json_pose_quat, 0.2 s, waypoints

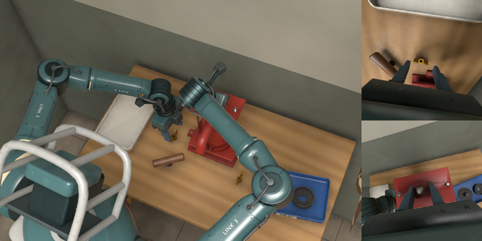R 549 -7 264, 49 7 -87, 17 -99 1, 36. L 493 123 48, 0 -11 -99, 100 6 -1, 57. Base. Camera -92 -484 1532, 36 35 -86, 58 -81 -9
{"right": {"position": [0.549, -0.007, 0.264], "rotation": [0.016, -0.964, -0.083, -0.253], "gripper": 0.036}, "left": {"position": [0.493, 0.123, 0.048], "rotation": [0.036, 0.684, 0.727, -0.040], "gripper": 0.057}, "base": [0.000, 0.000, 0.000]}

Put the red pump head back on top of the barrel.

{"right": {"position": [0.548, -0.007, 0.258], "rotation": [0.016, -0.964, -0.082, -0.254], "gripper": 0.000}}
